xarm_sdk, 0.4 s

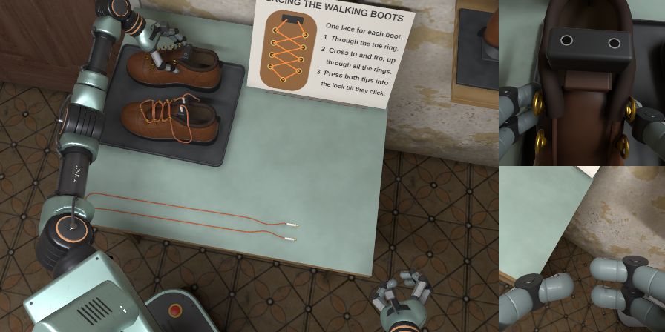R 603 -230 1018, 61 52 -60, 79 -34 51, 12, tips 0 -15 129, 12 14 131, -12 14 131. L 568 600 868, 43 -47 -77, -74 -67 0, 64, tips 0 40 145, 12 -40 147, -12 -42 147. Base. Camera 228 -179 2144, 22 29 -93, 80 -60 1
right.set_servo_cartesian([602.6, -230.5, 1018.2, 139.3, -38.2, 94.8])
right.set_gripper_position(78)
right.move_thumb(0.0, -14.7, 129.3)
right.move_index(11.5, 14.0, 130.7)
right.move_middle(-11.5, 14.0, 130.7)
left.set_servo_cartesian([567.9, 600.5, 867.7, 179.8, -39.8, -47.5])
left.set_gripper_position(433)
left.move_thumb(0.0, 40.4, 145.1)
left.move_index(11.5, -39.5, 146.6)
left.move_middle(-11.5, -42.3, 146.8)
base.move(0.0, 0.0, 0.0)

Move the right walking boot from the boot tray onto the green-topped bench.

right.set_servo_cartesian([602.3, -230.9, 1018.6, 139.2, -38.2, 94.8])
right.set_gripper_position(75)
right.move_thumb(0.0, -14.6, 129.3)
right.move_index(11.5, 13.5, 130.6)
right.move_middle(-11.5, 14.1, 130.7)
left.set_servo_cartesian([597.3, 557.8, 907.3, 179.7, -40.0, -46.9])
left.set_gripper_position(334)
left.move_thumb(0.0, 10.6, 137.7)
left.move_index(11.5, -12.7, 140.7)
left.move_middle(-11.5, -14.8, 141.7)
base.move(0.0, -0.1, 0.0)
